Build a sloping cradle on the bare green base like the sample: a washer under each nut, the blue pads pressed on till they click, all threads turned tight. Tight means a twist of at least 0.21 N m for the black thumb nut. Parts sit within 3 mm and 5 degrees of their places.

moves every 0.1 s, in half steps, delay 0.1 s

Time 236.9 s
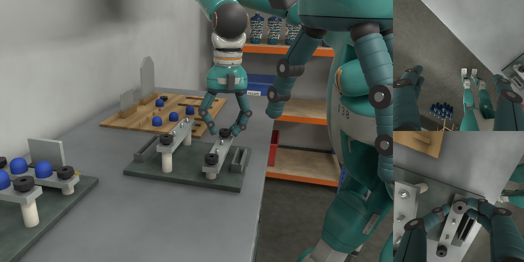C521 R517561426500600500597500524031t500476646i512523647m488524646e507479497 L531520323500600500458500591126t500575645i512426647m488426647e603459307

R502500499500392500500e499502498
R502500499500392500500
R502500499500396500500
R502500499500414500500
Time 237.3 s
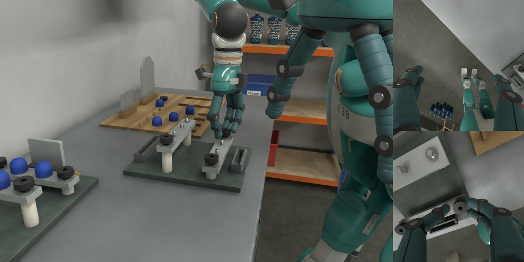C521 R517561426500600500549500587031t500476646i512523647m488524646e507479497 L531520323500600500458500591126t500575645i512426647m488426647e603459306

R502500499500438500500
R500500500500466500500
Re502492499
hold
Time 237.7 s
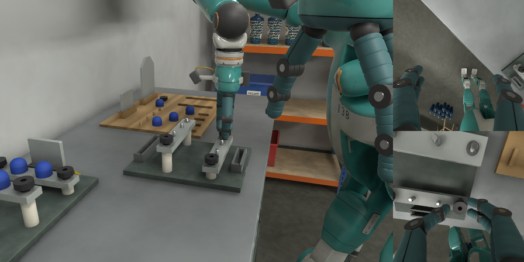C521 R517561426499600500502500600031t500476646i512523647m488524646e507481497 L531520323500600500458500591126t500575645i512426647m488426647e603459306

hold
hold
hold
Rt500505500i500495500m500496500
hold
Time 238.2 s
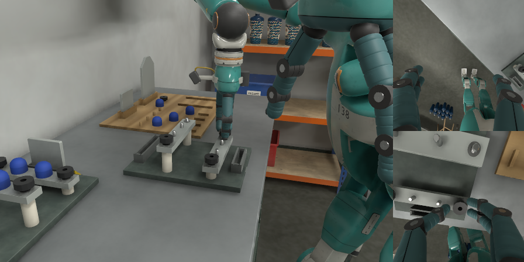C521 R517561426500600500502500600031t500476646i512523647m488524646e507480497 L531520323500600500458500591126t500575645i512426647m488426647e603459307

Rt500505500i500495500m500496500
Rt500505500i500495500m500496500
Rt500503499i500497499m500498499
Rt500511496i500492497m500492498
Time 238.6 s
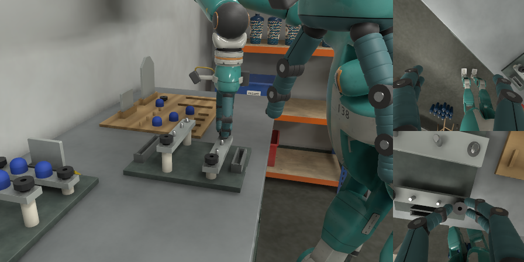C521 R517561426499600500502500600021t500482645i512518647m488520646e507480497 L531520323500600500458500591126t500575645i512426647m488426647e603459307

Rt500518492i500486495m500486495
Rt500520490i500484494m500484494
R500500500500514500500t500520491i500484494m500483494
R500498500500540500500
R500498500500570500500
R500500500500596500500
